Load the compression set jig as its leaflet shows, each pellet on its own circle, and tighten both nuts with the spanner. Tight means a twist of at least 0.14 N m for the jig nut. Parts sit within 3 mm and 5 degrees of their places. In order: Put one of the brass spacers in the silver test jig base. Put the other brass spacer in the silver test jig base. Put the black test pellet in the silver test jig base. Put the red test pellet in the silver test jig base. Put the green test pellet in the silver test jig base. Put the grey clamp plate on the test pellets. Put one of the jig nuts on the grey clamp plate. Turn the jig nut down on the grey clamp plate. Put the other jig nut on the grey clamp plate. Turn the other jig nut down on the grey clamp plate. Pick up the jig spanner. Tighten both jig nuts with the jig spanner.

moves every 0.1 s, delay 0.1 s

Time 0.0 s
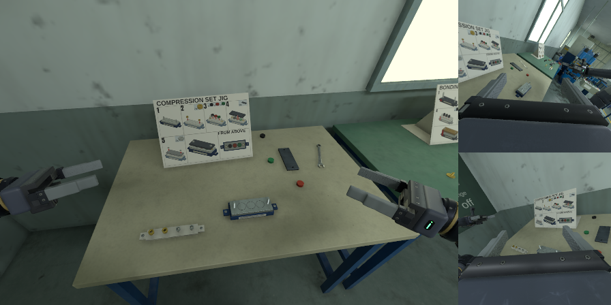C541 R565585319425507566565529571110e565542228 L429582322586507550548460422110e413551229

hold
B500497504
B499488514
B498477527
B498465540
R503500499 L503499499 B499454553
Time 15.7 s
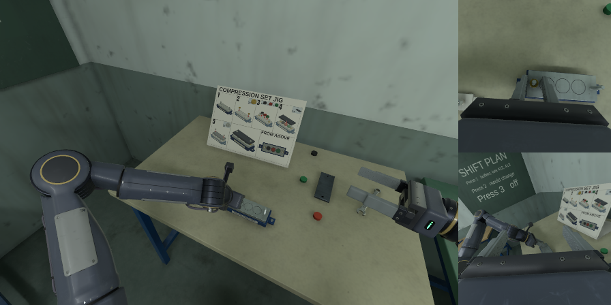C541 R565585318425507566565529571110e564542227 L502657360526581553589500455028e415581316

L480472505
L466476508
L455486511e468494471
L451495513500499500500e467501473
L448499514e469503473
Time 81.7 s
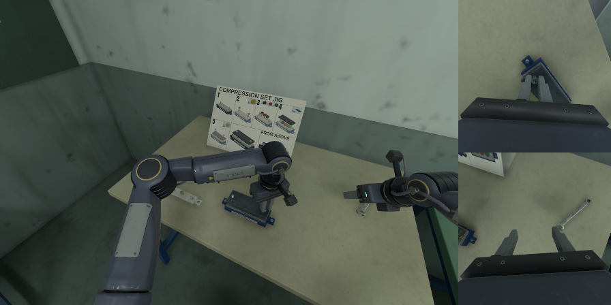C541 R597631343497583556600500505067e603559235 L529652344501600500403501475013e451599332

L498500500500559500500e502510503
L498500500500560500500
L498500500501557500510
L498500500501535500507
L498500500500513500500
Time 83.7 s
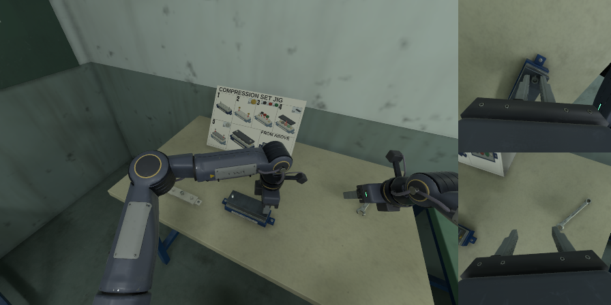C541 R597631343497583556600500505067e604559235 L529652344500600500503500400020e452594330

L499499499501441499500e500491496
L499500499501440500500
L499499499500440500500
L499499499500440500500
L499499500500440500500
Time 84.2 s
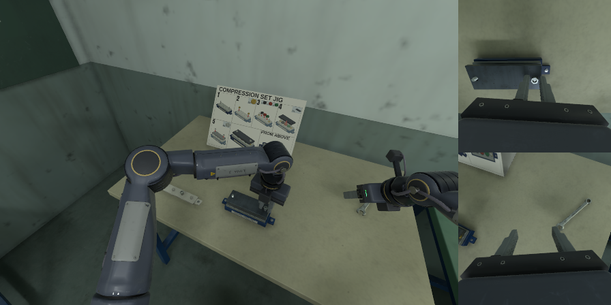C541 R597630343497583556600500505067e603559235 L529652344500600500590500456020e453588328

L499499499500439500500e502490495
L499499499500441500500
L499500499500440500500
L500499499500440500500
L499498499500440500500
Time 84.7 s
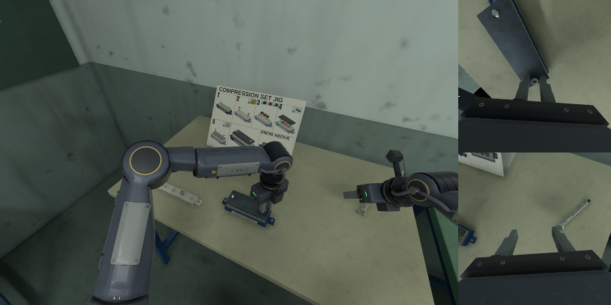C541 R597631343497583556600500505067e604559235 L529652344500600500580500560020e454581324

L499499499500443500500
L499499499500465500500e502495497
L499500499500487500500
hold
hold
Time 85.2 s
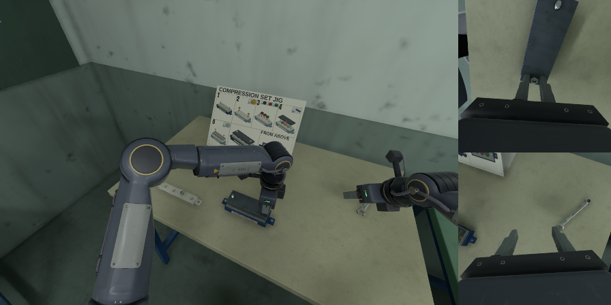C541 R597631343497583556600500505067e604559235 L529652345500600500527500596019e456577321

L499499499500500500490
hold
hold
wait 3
L499499500500504500500
L499499499500525500500
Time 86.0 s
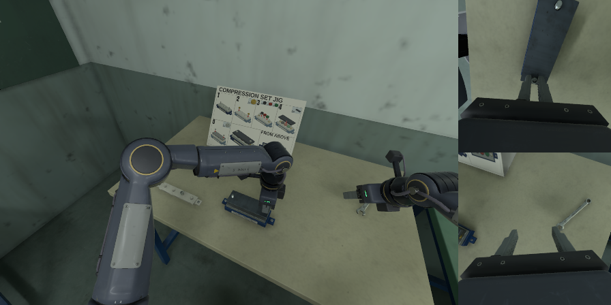C541 R597631343497583556600500505067e604559235 L529652344500600500527500596013e456577322

L499499499501547499500
L499499499501558499500
L499499499500560500500
L499499499500560500500e497516509
L499499499500560500500
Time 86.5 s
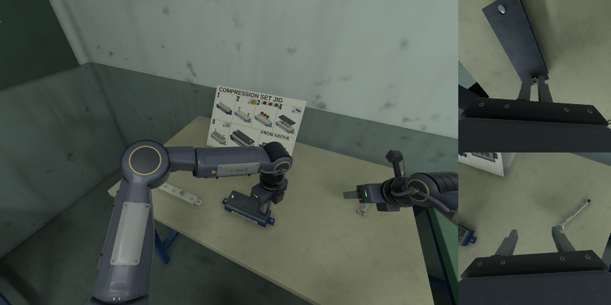C541 R597631343497583556600500505067e603559235 L529652344500600500587500549013e454581324

L499499499500561500500
L499499499500559500500
L499499499500561499500
L499499499500560499500
L499499499500561500500e498515507
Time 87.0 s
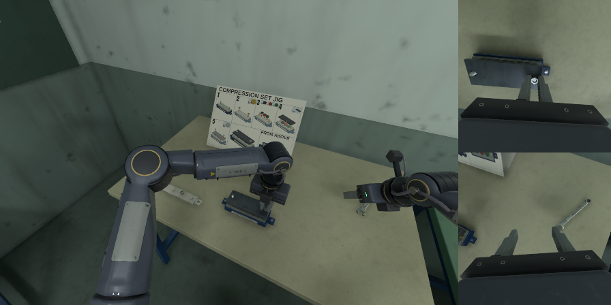C541 R597630343497583556600500505067e603559235 L529652344500600500590500456013e452588328

L499499499500561500500
L499499499500560500500
L499499499500560500500
L499499499500559500500
L499499499500559500500e499513504
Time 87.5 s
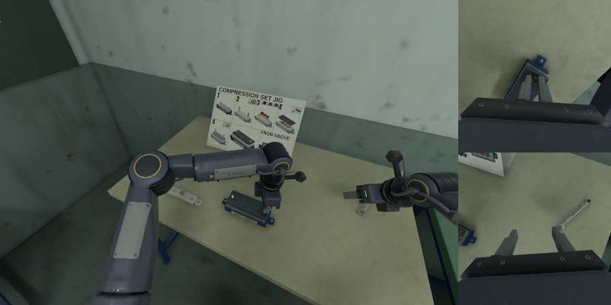C541 R597631343497583556600500505067e603559235 L529652344500600500489500401013e452594330

L499499499500560500500
L499499499500560500500
L499499499500561500500
L499499500500560500500
L499499500500559500500e500511503
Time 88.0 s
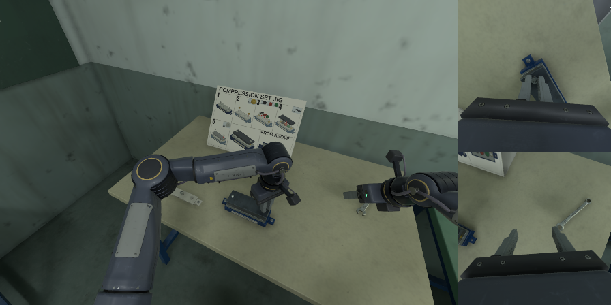C541 R597631343497583556600500505067e603559235 L529652344500600500407500464013e452599332

L499499500500559500500
R499499499 L499499500500561500500
L499499500500557500510
L499499500501536499507
L499499500501513499500
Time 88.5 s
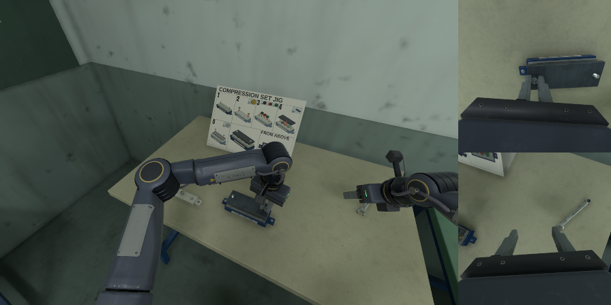C541 R597631343497583556600500505067e604559235 L529652344500600500424500565013e452603333

hold
hold
hold
L499499498500496500500
L499499498500476500500e501501500
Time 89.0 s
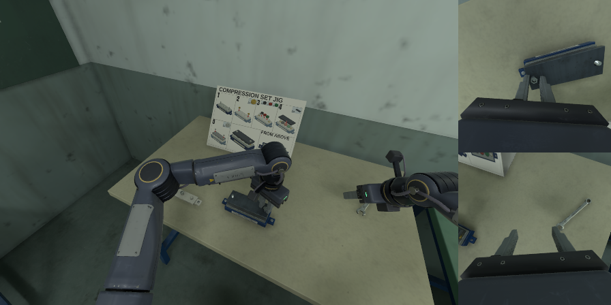C541 R597631343497583556600500505067e604559235 L529652345500600500432500573020e452604333

L499500499500453500500
L499500499500442500500
L499499499500439500500
L499499499500439500500e500493498
L499499499500439499500
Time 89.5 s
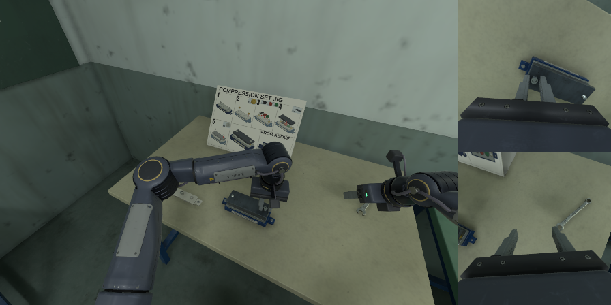C541 R597630343497583556600500505067e604559235 L529652344500600500400500505020e452601332

L499499499500441499500
L499499499500440500500
L500499499499439500500e501493498
L499499499500441500500
L499499499500440500500
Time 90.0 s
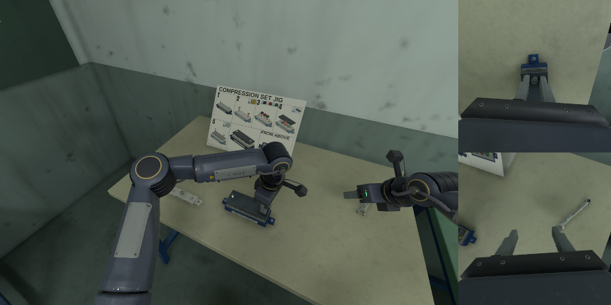C541 R597631343497583556600500505067e604559235 L529652344500600500450500413020e452596331

L499499499500439500500
L499499499500439499500e500492497
L499499500500440499500
L499500500500440500500
L500499499500439500500
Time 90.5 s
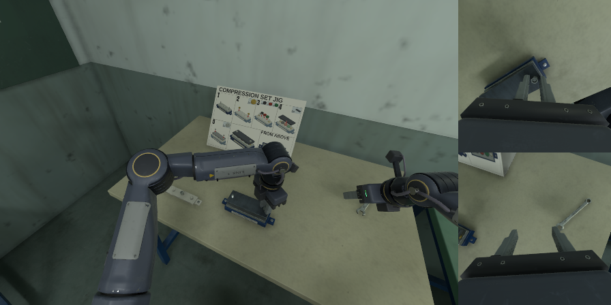C541 R597631343497583556600500505067e604559235 L529652344500600500554500416020e452591329

L499499499500440500500
L499499499500439500500e502490495
L499499499500440500500
L499499499500441500500
L499499499500441500500
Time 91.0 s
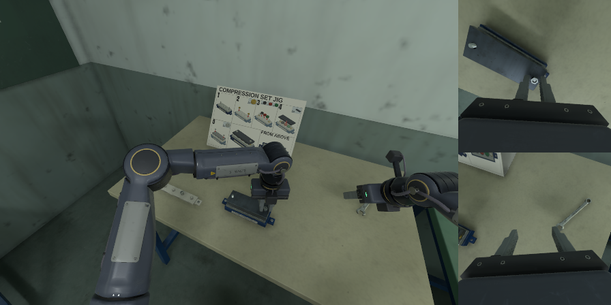C541 R597631343497583556600500505067e604559235 L529652344500600500599500511020e453585326

L499500499500440500500
L499499499500439500500e504489493
L499499499500443500500
L499499499500463500500
hold
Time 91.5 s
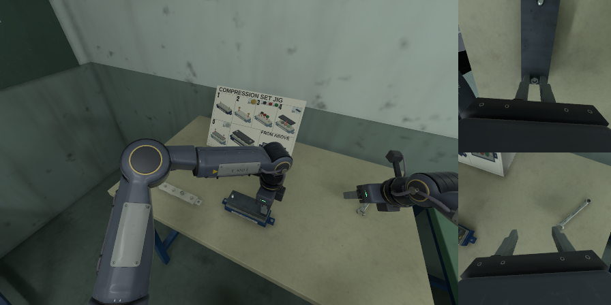C541 R597631343497583556600500505067e604559235 L529652344500600500538500593020e455578322

hold
hold
L499499499500500500490
hold
hold
hold
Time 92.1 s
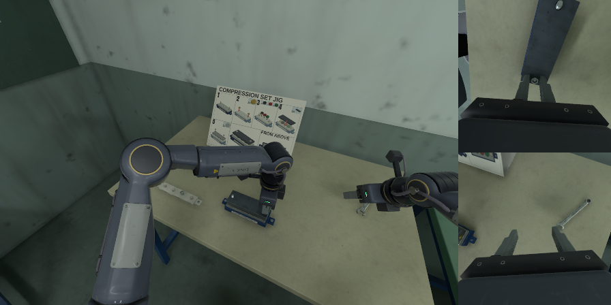C541 R597631343497583556600500505067e604559235 L529652344500600500526500596017e456577322

hold
hold
L499499499500513500500
L499499499500536500500
L499499499500554500500
L499499499500560499500
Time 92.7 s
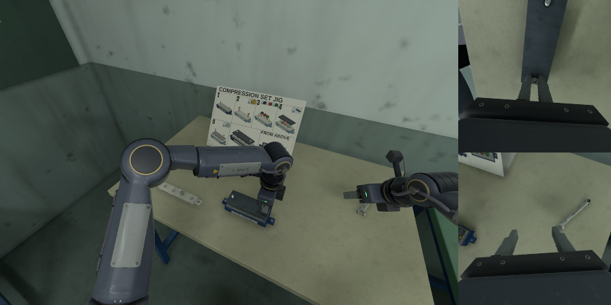C541 R597631343497583556600500505067e603559235 L529652344500600500548500588013e455578322

L499499499500559499500e495516509
L499499499500560500500
L499499499500561500500
L499499499500560500500
L499499499500559499500
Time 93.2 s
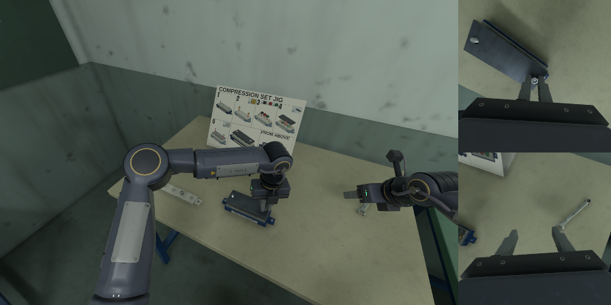C541 R597630343497583556600500505067e603559234 L529652344500600500600500497013e453585326

L499499499500561499500
L499500499500560500500e498515507
L499500499501560500500
L499500499500559500500
L499500499500560500500
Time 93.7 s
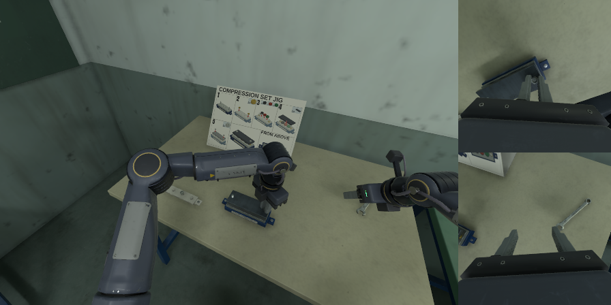C541 R597631343497583556600500505067e604559235 L529652344500600500544500410013e452592330

L499500499500560500500
L499500499500560500500e499513504
L499500499500561500500
L499500499500560500500
L499500499500560500500
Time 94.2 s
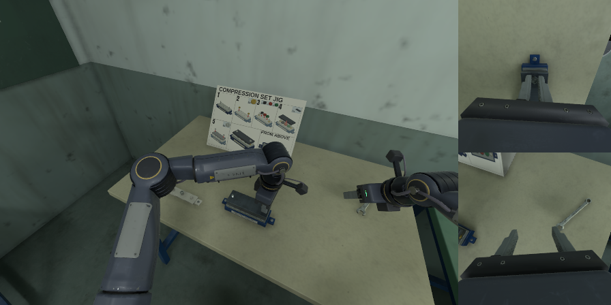C541 R597630343497583556600500505067e603559235 L529652344500600500439500420013e452597331

L499500499500561500500e500510503
L499500499500560500500
L499500499500560500500
L499500499500559500500e501511503
L499500500500561500500
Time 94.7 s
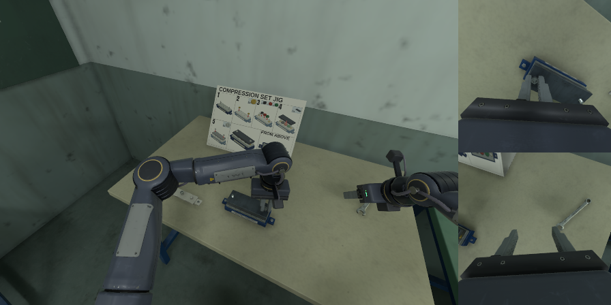C541 R597630343497583556600500505067e604559235 L529652344500600500401500517013e452601333

L499500500500547500507
L499500499500524500500
hold
L499499499
L499499499500487500500
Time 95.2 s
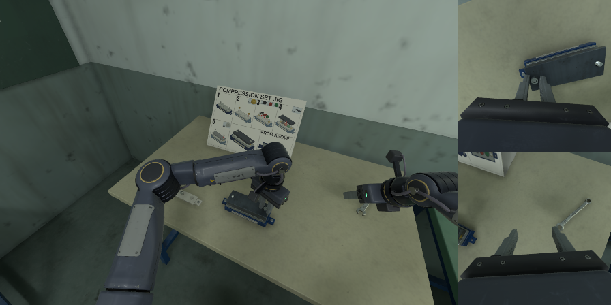C541 R597631343497583556600500505067e604559235 L529653344500600500432500573020e452604333

L499499499500464500500
L499499500500447500500e499496499
L499499499500441500500
L499499499500441500500
L499499499500441500500
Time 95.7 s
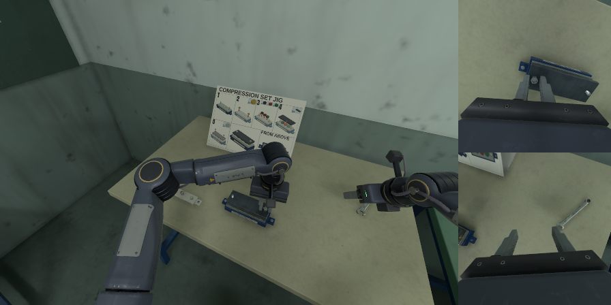C541 R597631343497583556600500505067e604559235 L529653344500600500401500516020e452602333

L500499499500441499500e500493498
L500499499500441500500
L499499499500439500500
L499499499500440500500e499491497
L498500499500440500500
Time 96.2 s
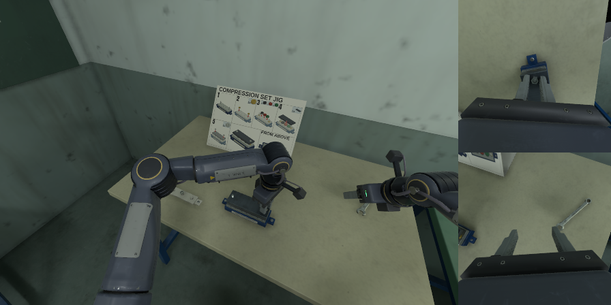C541 R597631343497583556600500505067e604559235 L529652344500600500431499428020e452597331

L499499499500441500500e500492497
L499499499500441500500
L500499499500440500500
L499499499501441500500e501490496
L499499499500440500500
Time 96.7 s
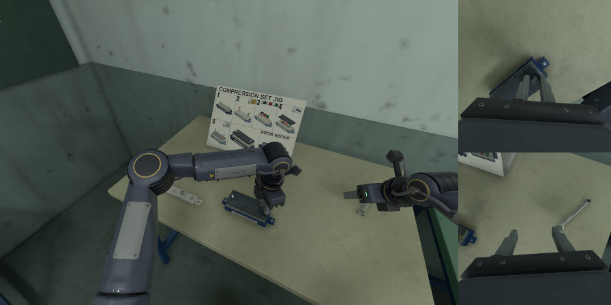C541 R597630343497583556600500505067e604559235 L529652344500600500541500409020e452592329

L499499499500440500500
L499499500500441500500
L499499499500440500500
L499499499500439500500e502490495
L499499499500440500500
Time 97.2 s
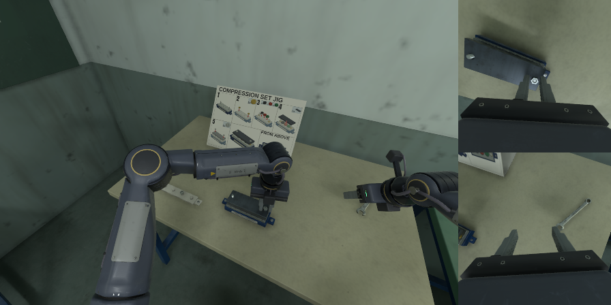C541 R597630343497583556600500505067e603559235 L529652344500600500600500494020e453585327

L499499499500440500500
L499499499500440500500
L499499499500442500500
L499499499500454500500
L499499500500476500500
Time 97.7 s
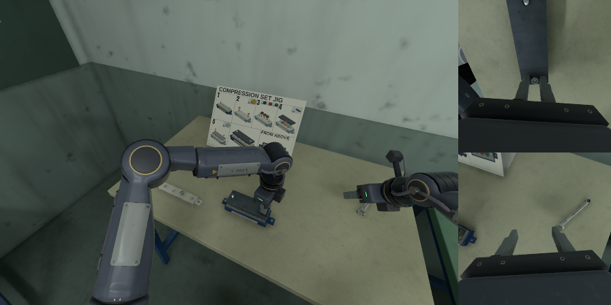C541 R597631343497583556600500505067e604559235 L529653344500600500552500586020e455579323

hold
hold
hold
L499499499500501500490
hold
hold
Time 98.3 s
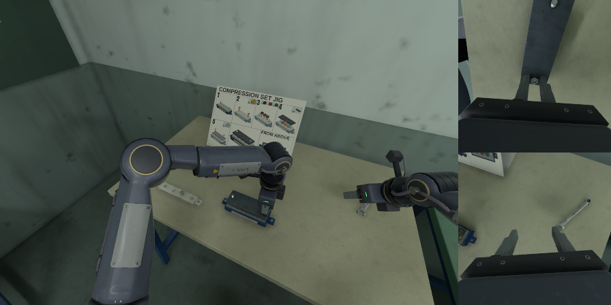C541 R597631343497583556600500505067e604559235 L529652345500600500533500595020e455578322

hold
L499500499500513500500e498506504
L499500499501536500500
L499500499501553499500
L499500499500558500500
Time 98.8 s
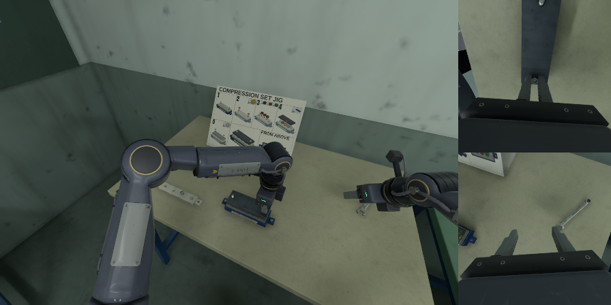C541 R597631343497583556600500505067e604559235 L529652344500600500554500584013e455580323

L499500499500559500500
L499500499500559500500e497515508
L499500499500560500500
L499500499500559500500
L499500499500558500500
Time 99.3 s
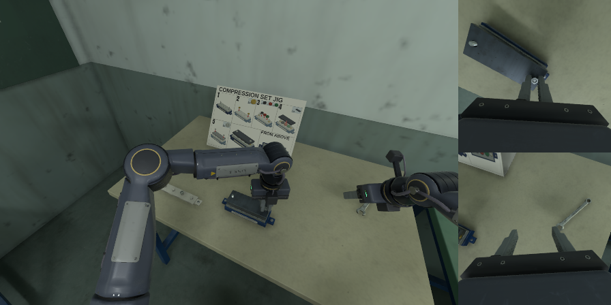C541 R597631343497583556600500505067e603559235 L529652344500600500600500503012e453586327

L499500499500558499500e497515507
L499500499500560499500
L499500499500560500500
L499500499500560500500
L499500499500560500500
